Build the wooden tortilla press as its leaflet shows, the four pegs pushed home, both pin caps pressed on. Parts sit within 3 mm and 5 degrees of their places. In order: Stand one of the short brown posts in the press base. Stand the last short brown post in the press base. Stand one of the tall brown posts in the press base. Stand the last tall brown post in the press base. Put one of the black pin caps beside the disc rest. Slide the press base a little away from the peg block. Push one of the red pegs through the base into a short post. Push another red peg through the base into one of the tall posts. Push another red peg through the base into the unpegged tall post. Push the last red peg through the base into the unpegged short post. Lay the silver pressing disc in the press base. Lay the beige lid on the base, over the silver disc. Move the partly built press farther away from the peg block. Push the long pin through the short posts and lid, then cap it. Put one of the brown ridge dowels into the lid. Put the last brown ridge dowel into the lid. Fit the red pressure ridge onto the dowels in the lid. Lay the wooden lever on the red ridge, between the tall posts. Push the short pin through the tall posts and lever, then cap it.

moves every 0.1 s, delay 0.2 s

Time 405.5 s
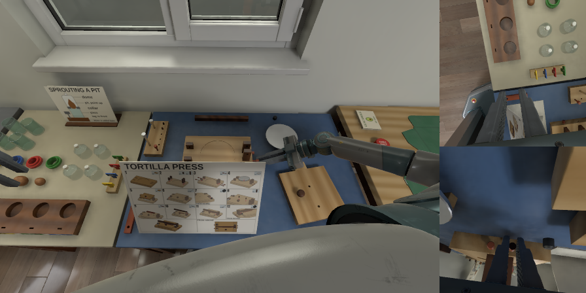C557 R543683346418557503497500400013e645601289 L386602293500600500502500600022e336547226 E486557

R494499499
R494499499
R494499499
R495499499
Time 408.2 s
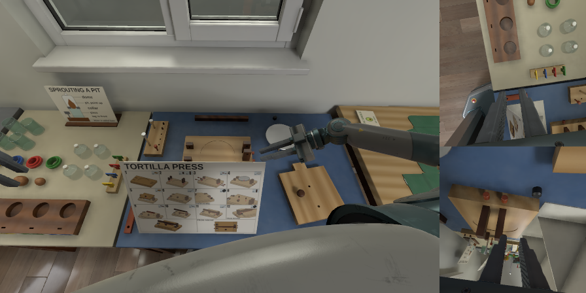C557 R540653338414551495505499400023e654583287 L386602293500600500502500600022e336547226 E486557

R493469485499496505500
R496483491
R498492496
hold
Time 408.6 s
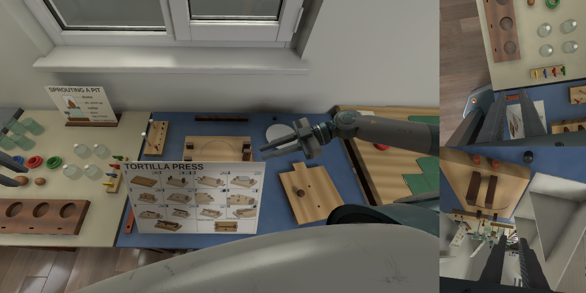C557 R538641332412546490511498401023e656578287 L386602293500600500502500600022e336547226 E486557

hold
hold
B500500501
B500500508
B500500521
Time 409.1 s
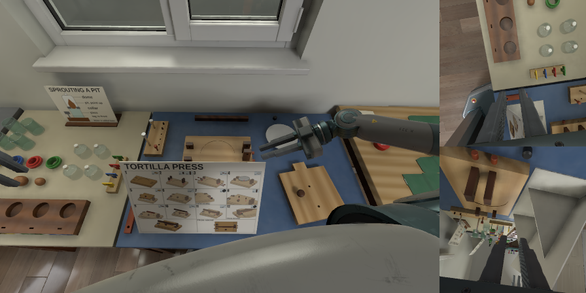C557 R538640332412545489511498401023e656578287 L386602293500600500502500600022e336547226 E486557

B500500536
B500500549
B500499560
B500499568
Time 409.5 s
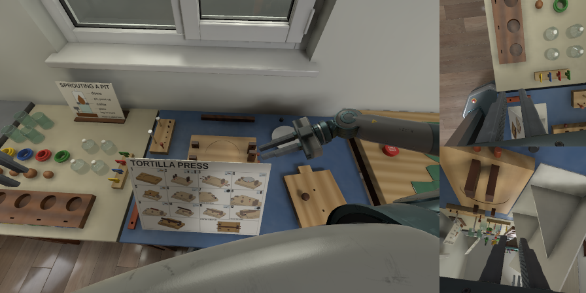C557 R537640332411545489511498401023e655578290 L386602293500600500502500600022e335547223 E486557

B500500572
B500500572
B499499570
B499499564
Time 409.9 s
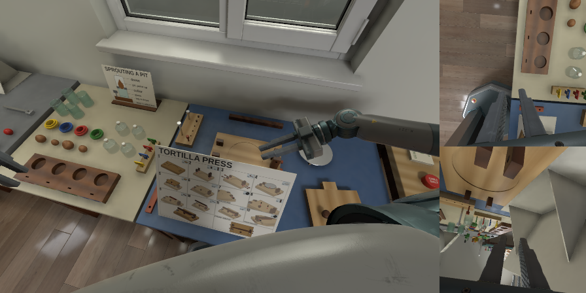C557 R537640332411545489511498401023e654578291 L386602293500600500502500600022e335547222 E486557

B500500555
B500500543
B500500529
B500500514
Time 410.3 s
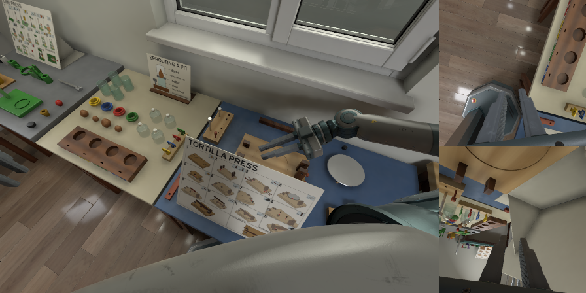C557 R538640332412545489511498401023e655578289 L386602293500600500502500600022e336547224 E486557

hold
hold
E499500
E486500
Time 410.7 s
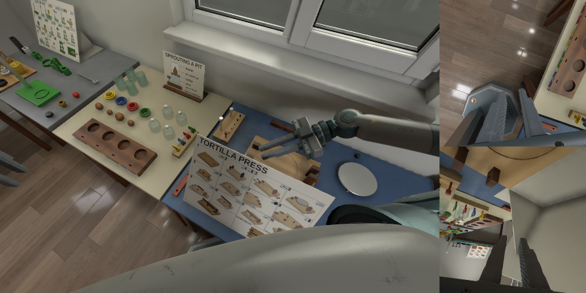C557 R538640332412545489511498401023e656578287 L386602293500600500502500600022e336547226 E486557

E460500
E432500
E418500
E427500
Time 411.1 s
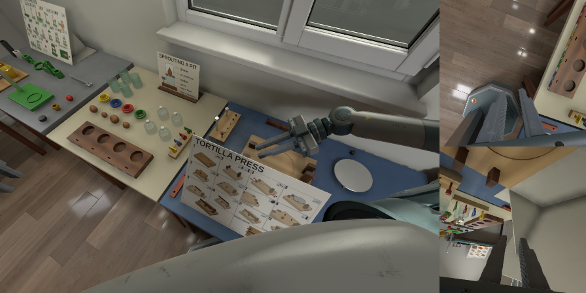C557 R528640335413545482520498402023e651578300 L381602283500600500493500600022e337547211 E481557

E453500
hold
hold
hold
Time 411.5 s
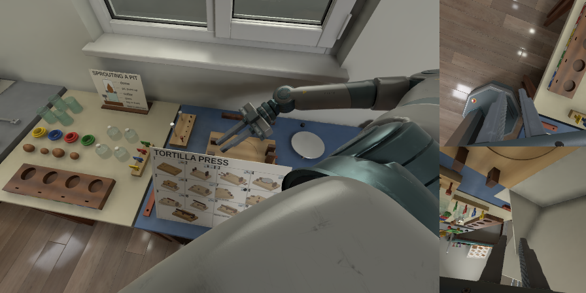C557 R498640338422545458547498412023e625578339 L372602247500600500465500594022e349547166 E464557

hold
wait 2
R496502503500499501500
R491506509
R481511518499498503500
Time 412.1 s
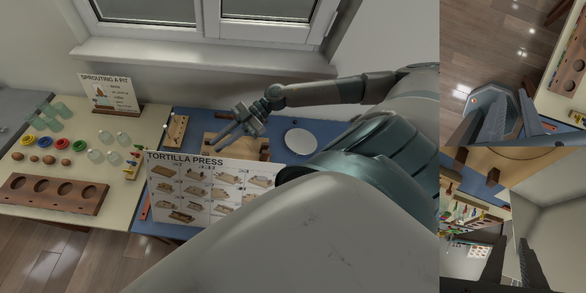C557 R497640338422545456548498412023e623578342 L372602245500600500464500593022e350547163 E463557

R474515525498498504500
R467519531497497505500
R463521534497496505500
R460522535498495505500
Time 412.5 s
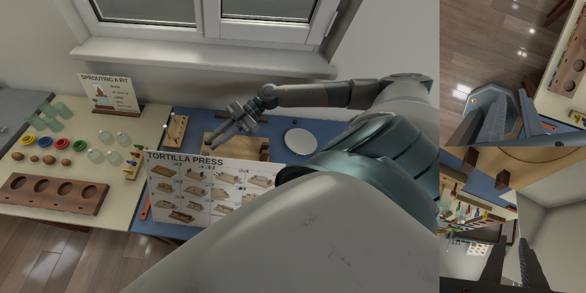C557 R490645345422541454550498414023e614592344 L372602245500600500464500593022e350547163 E463557

R459522534498495504500
R458521533498496504500
R457520533499496503500
R459519531499497503500
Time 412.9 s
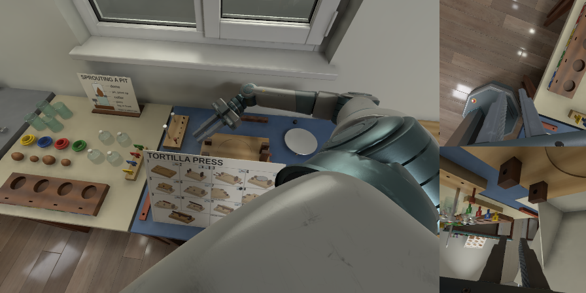C557 R476653357423535447556499417023e594609348 L372602245500600500464500593022e350547163 E463557

R462516529500497502500
R471513522
R479508515501499500500
R489504507
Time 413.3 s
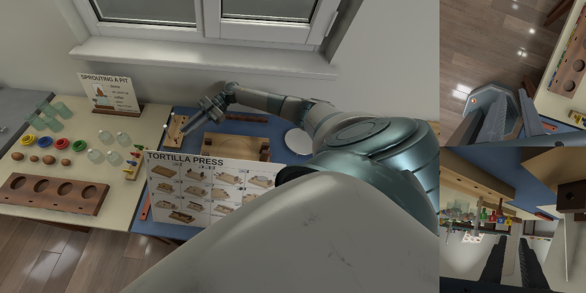C557 R461659368424530443560499420023e572616352 L372602244500600500464500593022e351547163 E463557

R496501503501500500500
hold
hold
R501499500
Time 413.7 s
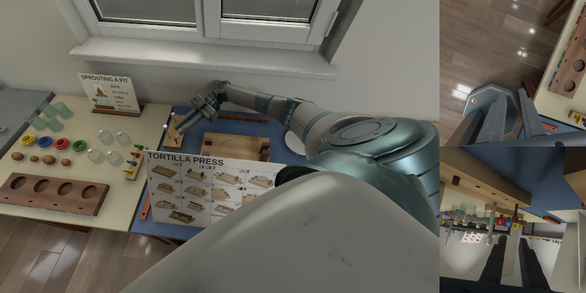C557 R457661371424531442561500420023e567616353 L372602244500600500464500593022e351547163 E463557

hold
R499501499
R498505497
R495510495
R493514494
R490516492
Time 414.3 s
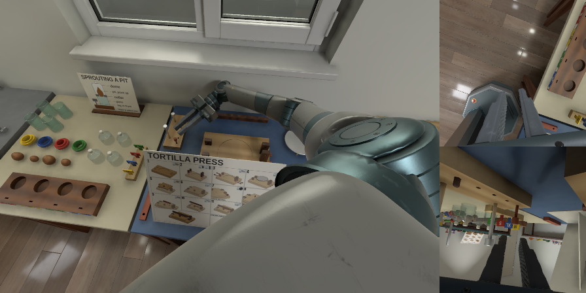C557 R457662371424531442560500420023e566617353 L372602244500600500464500593022e351547163 E463557

R490516492
R492514493
R494510495
R497506497
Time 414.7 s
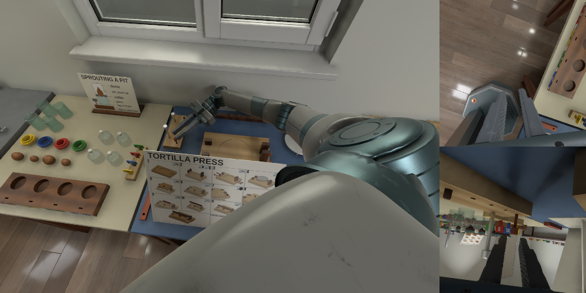C557 R453668369424531442561500420023e562620351 L372602244500600500464500593022e351547163 E463557

hold
hold
hold
R501499499500500500477
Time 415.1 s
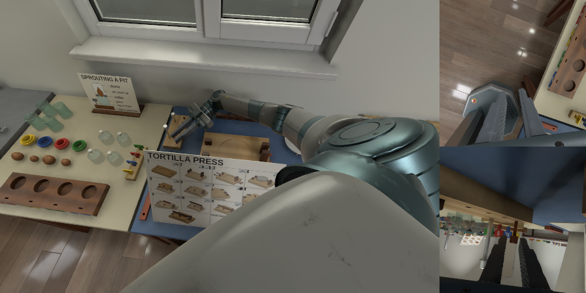C557 R452670368424531442560500420023e561621351 L372602244500600500464500593022e351547163 E463557

hold
hold
hold
hold
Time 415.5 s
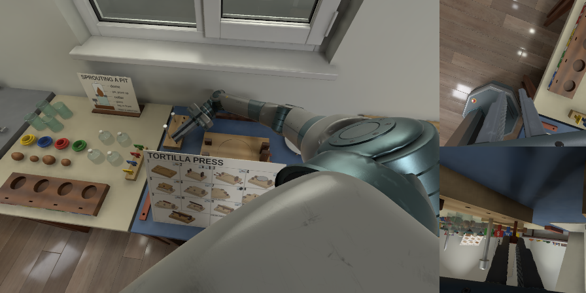C557 R452670368424531442560500420013e561621351 L372602244500600500464500593022e351547163 E463557

hold
R501495500
R501490499
R501481499
R501476498500500499500
R502474495501500497500
R504478490502501493500e520483509
